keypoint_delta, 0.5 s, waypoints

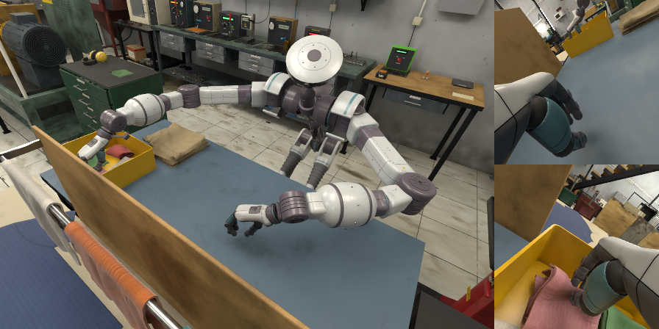R -642 762 877, -13 98 -17, -59 -22 -78, 6, tips 19 47 152, 30 73 154, 6 74 155. L 20 760 592, -20 98 5, 96 21 -20, 24, tips 22 -36 153, 30 -80 154, 6 -81 154. Base. Camera 825, 3 61 79, 100 -5 0

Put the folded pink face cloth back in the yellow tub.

R495517495496498494503500504t505525490i499483493m501490495 L500500500504501499496499501t499500500i500500500m500500500 B500500500
